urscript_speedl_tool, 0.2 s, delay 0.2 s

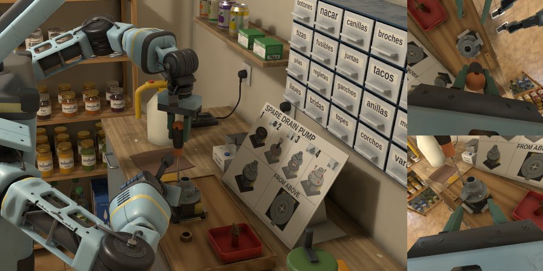R -60 726 1195, 30 53 79, 94 -1 -34, 56. L -48 608 1315, -1 100 0, -93 -1 38, 32. Base. Camera 877, 1 42 91, 100 -3 0

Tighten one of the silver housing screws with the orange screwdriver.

speedl(in_tool([0.000, 0.000, 0.000, 0.00, 0.00, 0.00]), a=5) # right
rq_move(126) # right
speedl(in_tool([0.001, 0.000, 0.024, -0.01, 0.02, -0.32]), a=5) # left
rq_move(255) # left
set_base([0.000, 0.000, 0.00])
